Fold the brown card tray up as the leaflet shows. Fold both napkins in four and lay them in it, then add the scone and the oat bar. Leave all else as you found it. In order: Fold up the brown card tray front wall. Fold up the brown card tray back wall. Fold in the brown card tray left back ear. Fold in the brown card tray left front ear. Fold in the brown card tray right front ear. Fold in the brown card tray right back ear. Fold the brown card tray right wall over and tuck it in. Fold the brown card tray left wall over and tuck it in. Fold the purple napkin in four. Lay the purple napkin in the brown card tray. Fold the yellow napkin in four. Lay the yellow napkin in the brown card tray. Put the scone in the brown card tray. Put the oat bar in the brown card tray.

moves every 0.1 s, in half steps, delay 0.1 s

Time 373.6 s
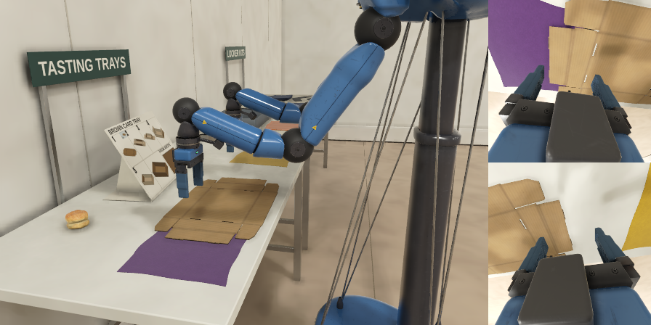C517 R489602647500600500529500596094e564565632 L460601523500600500529500596094e536568520

hold
R500494500 L500494500
R500480500e500482500 L500480500e500482500
R500462500e500464500 L500462500e500464500
R502452500e500456500 L500452500e500456500
R502450500e498458500 L502450500e498458500
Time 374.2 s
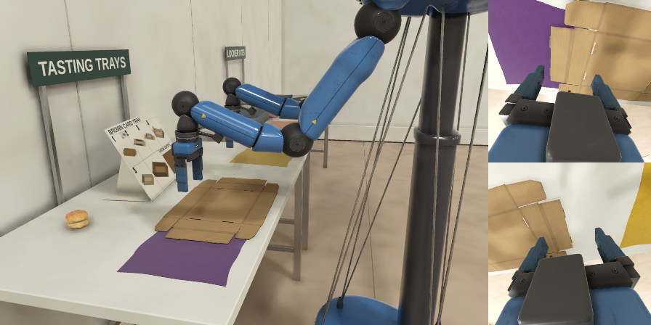C517 R489595648500600500529500596094e564559632 L460594523500600500529500596094e536561520

R502456500e498460500 L502454500e498460500
R500464500e502462500 L500464500e502462500
R500480500e504468499 L500480500e504468499
hold
hold
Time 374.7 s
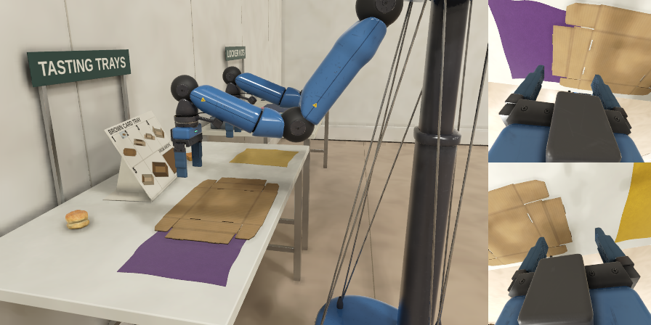C517 R489587648500600500529500596094e564550632 L460586523500600500529500596094e536553520

hold
hold
hold
B502502500
B506508500
B512516500
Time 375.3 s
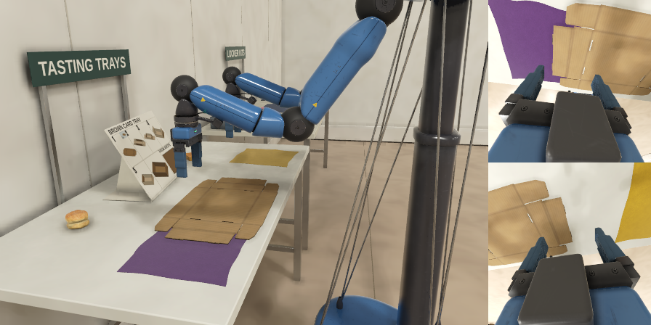C517 R488587647500600500529500596094e563550631 L459586522500600500529500596094e534553518

B519523500
B524529500
B527534500
B528535500
B527534500
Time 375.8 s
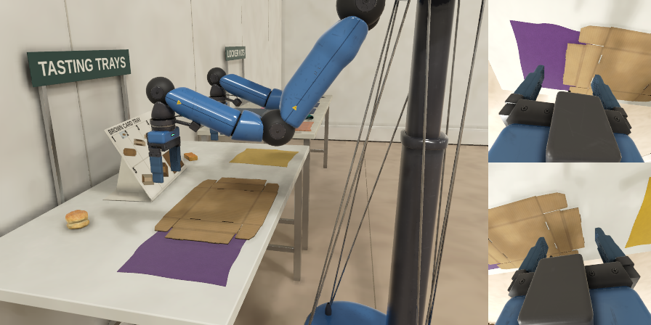C517 R470587635500600500529500596094e546550619 L441587510500600500529500596094e517553507

B525531500
B522527499
B517521499
B510514500
B504506501
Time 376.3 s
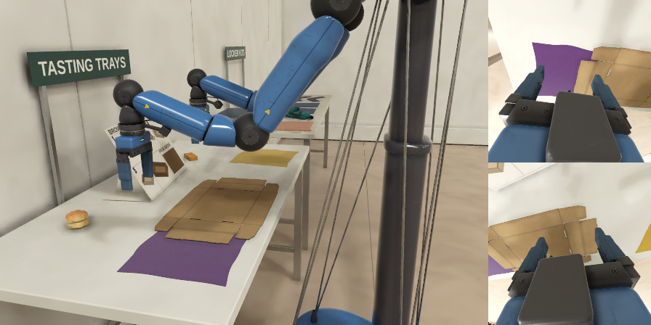C517 R456588625500600500529500596094e532550609 L427587500500600500529500596094e503553497

hold
hold
hold
hold
hold
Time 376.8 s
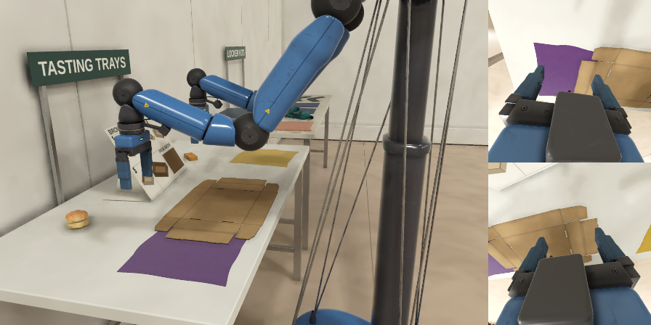C517 R457587625500600500529500596094e532550609 L428586501500600500529500596094e503553497

hold
hold
hold
hold
R501506494500486500500 L511504512
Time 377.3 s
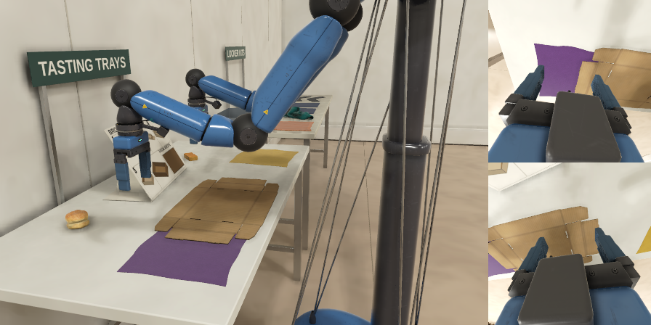C517 R456587625500600500529500596094e531550609 L427586500500600500529500596094e503553497

R499514486500472500500 L519512522
R500518480498468500500 L526518527
R499518478498468498500 L531518530500498500500
R501520477500468498500 L534518535
R501522475500468500500 L538518541
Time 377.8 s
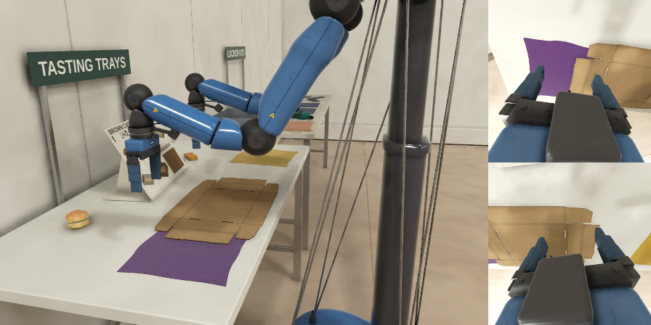C517 R456592620501600499500501600094e532551607 L434591508500600500528500596094e510557500

R500524473498468500500 L540520542
R500524473498468500500 L542522544
R498526472500468500500 L543524546500498500500
R497528468500468500500 L545526547
R499530467498470500500 L548526549
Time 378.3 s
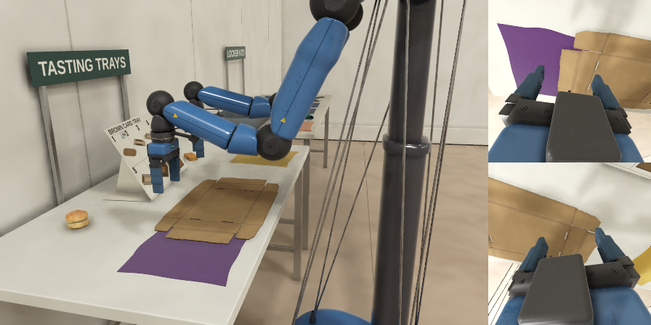C517 R455599612501600499470502595094e533552604 L446597521500600499528501596094e521562503

R501530469498470500500 L548526549
R501530469500468500500 L548528551
R499532469500468498500 L548528551
R497532470498468498500 L546530549502498500500
R498532472498468500500 L546532549
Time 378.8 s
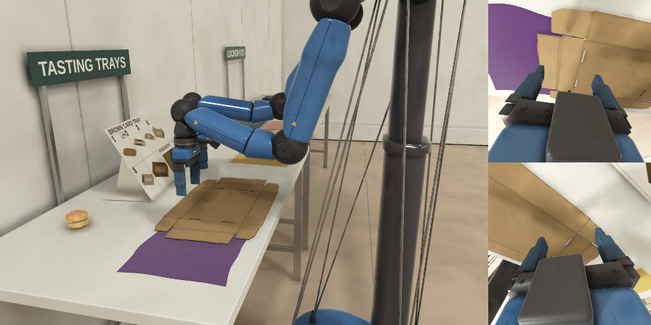C517 R455608603503600498442503582094e533552600 L459605535500600500527500596094e531565504

R500534473500468500500 L543532548
R501534477500468500500 L543532546
R500534482498468500500 L540534542
R499536486498468500500 L537538539500498500500
R500534492498468500500 L530540534
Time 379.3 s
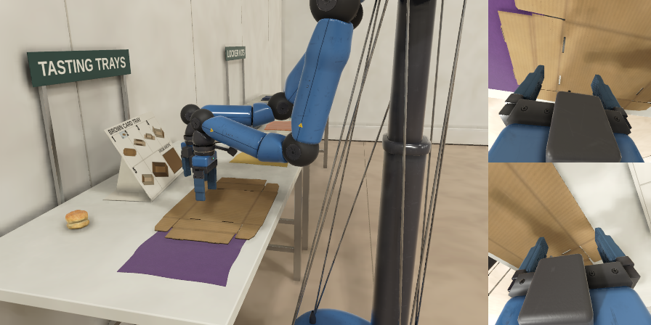C517 R455618597504600498420504560094e532552598 L471615547500600499526501597094e538566505

R499532496498468500500 L523542530
R500530498500470500500 L517544523
R500528500500470500500 L514544517
R500526500498468500500 L511538514
R500522500498470500500 L509532512
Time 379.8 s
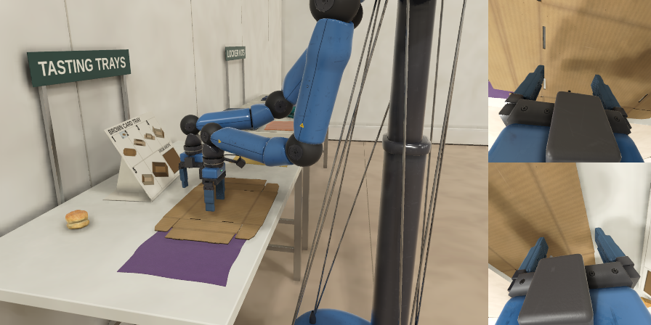C517 R455627597505600498406505533094e530550598 L475627553500600499526501597094e539566505

R500512500500482500500 L506518507500498500500
hold
R500498500
hold
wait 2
R500502500 L498512500502500500500
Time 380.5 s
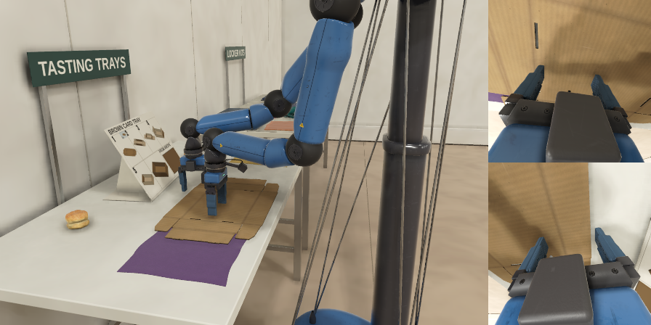C517 R455628597505600499403505525094e530550598 L476629554500600499525501597094e539566506

R500506500 L498522500
R500508500 L498518500
R502508500 L498510500
R500508500 L500506500
R500508500 L500508500
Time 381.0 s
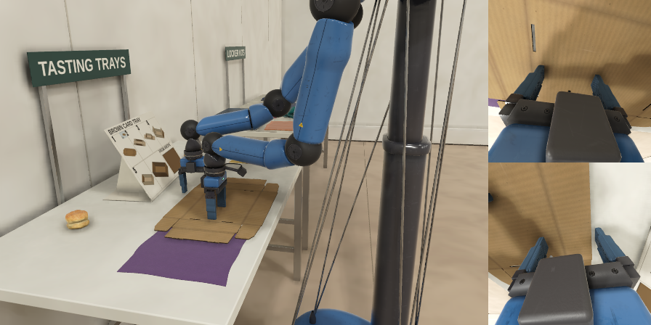C517 R455630597505600499403505525094e529549598 L476632554500600500525500597094e539566506

L500510500
hold
R498502500
hold
hold
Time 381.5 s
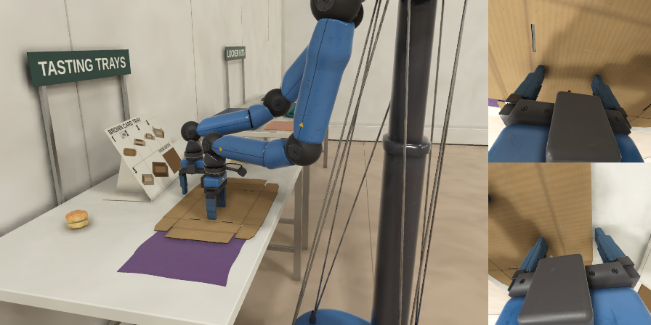C517 R455631597505600499403505525094e529549598 L476632554500600500525500597094e539566506

hold
hold
hold
R496500501
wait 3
R500506500
R502508500
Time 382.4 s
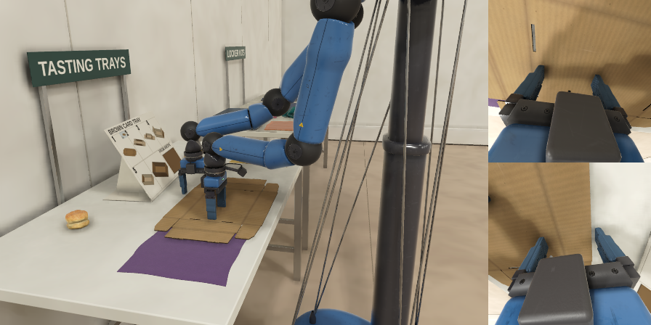C517 R455632597505600499403505525094e528548598 L476632554500600500525500597094e539566506

R502508498
R502508498
hold
hold
R504504499
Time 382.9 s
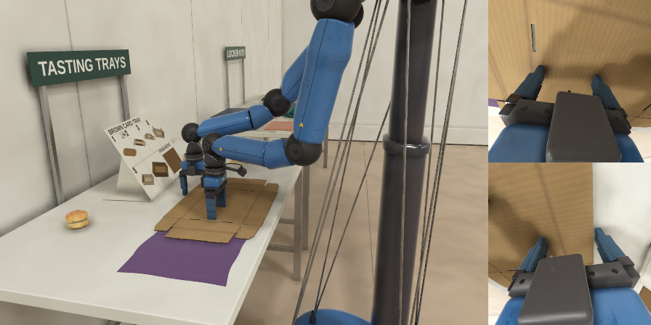C517 R456633596504600499403504525094e529549597 L476632554500600500525500597094e539566506

R506502499
R506502499
R506502499
hold
R504500499
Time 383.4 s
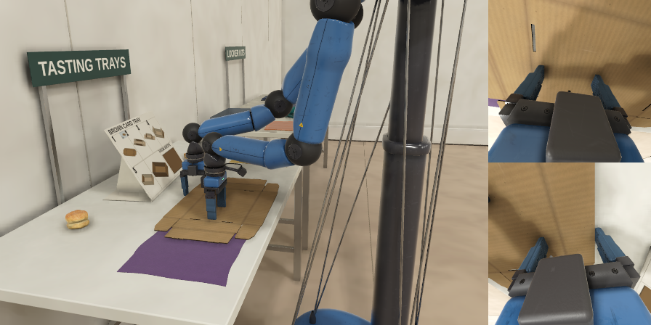C517 R456633596504600499403504525094e530550597 L476632554500600500525500597094e539566506

R504496499
R503494497
R503494497
R503492497
R505490497
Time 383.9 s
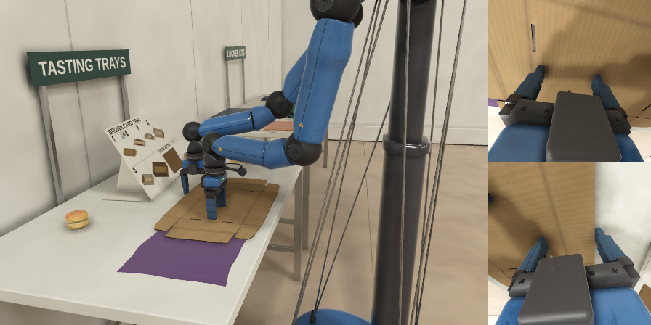C517 R457631596504600499403504526094e531551597 L476632554500600500525500597094e539566506

R505488497
R507484496
R505482497
R504484499
R506486499
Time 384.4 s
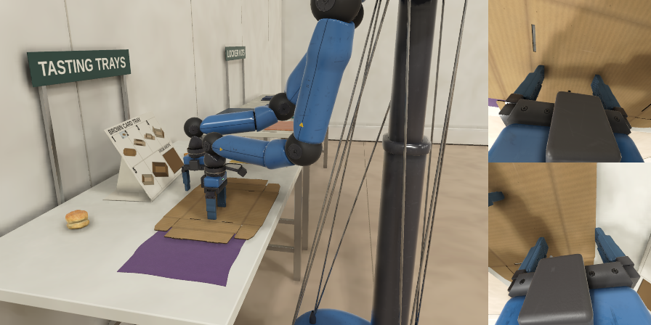C517 R459627596505600499403505525094e534553597 L476632555500600500525500597094e539566506

R508486498
R510486498
R511486495
R511488495
R512490497
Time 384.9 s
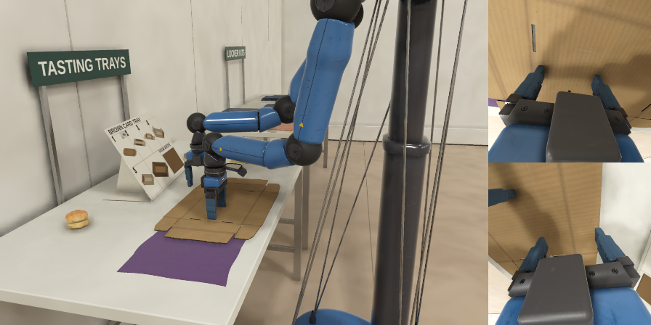C517 R462623595504600499403505525094e538555597 L476632555500600500525500597094e539566506

R516492497
R517494494
R518496496
R510498498
R502500500
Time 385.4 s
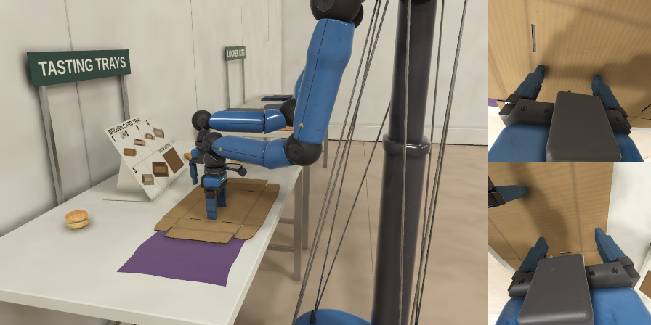C517 R466621594504600499403505525094e543558597 L476632555500600500525500597094e539566506

hold
hold
R488502501500500498491 L500502500
R480504500500500498481 L502496500
R471506500 L515490505
R469508501500500500472 L531486512500502500500
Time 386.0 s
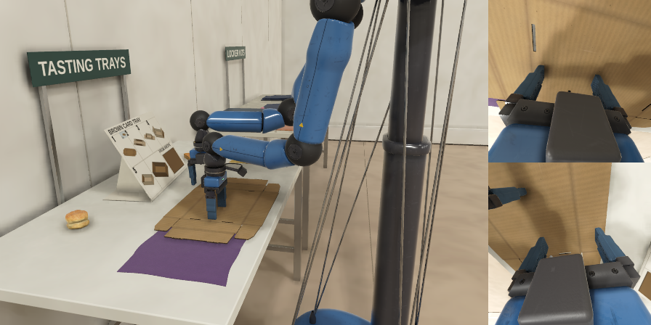C517 R463622594506600498403506525094e539556597 L476632555500600500525500597094e540567505

R469506501 L545490517
R467506499500500500483 L551496519
R465510500 L554500521
R467516499 L549500520
R475522499500502500500 L545502517502502500500
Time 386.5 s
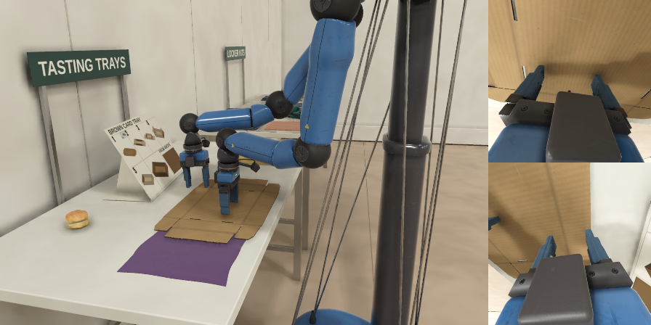C517 R454624594506600498403507525060e527548596 L489630560500600500526500597094e546568503

R485524499 L536502515
R494522499 L520506508
R498520500500500500500 L507510503
R500516500 L502512502
R500512500 L500512500
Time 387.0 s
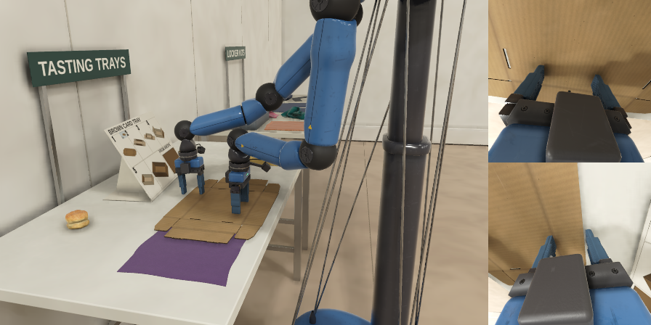C517 R451631594507600498404507526060e521542596 L495632562500600501527499596094e548568501

L500514500
L500518500
hold
hold
hold
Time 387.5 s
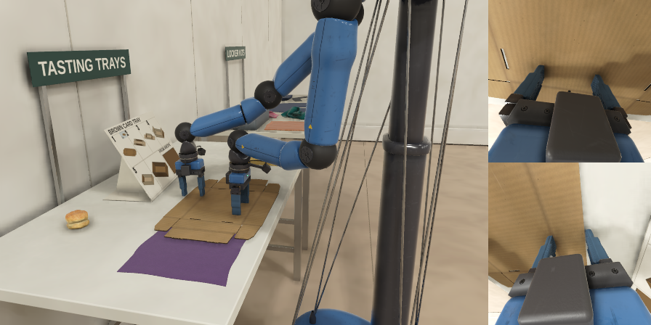C517 R452631593506600498404507526060e521542596 L495632562500600500527500596094e547568502

hold
hold
R497502503
hold
hold
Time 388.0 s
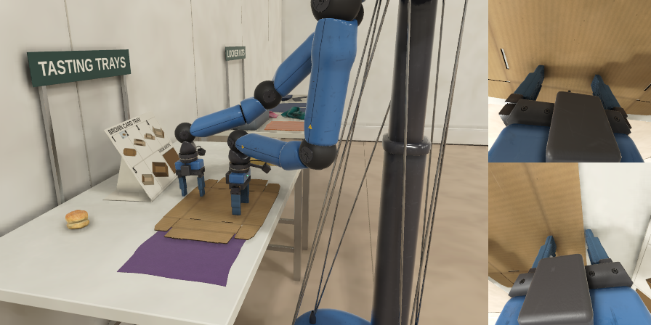C517 R451632594506600498404507526060e520541596 L495632562500600500527500596094e547568502

hold
R498504500
R498506500
R498506500
R498506500
R500504500
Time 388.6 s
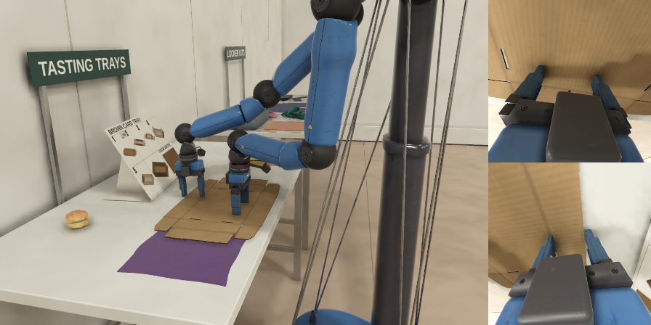C517 R451632594507600498404507526060e520541596 L495632562500600500527500596094e547568502

R502504500
R504504499
R506502499
hold
R502500502
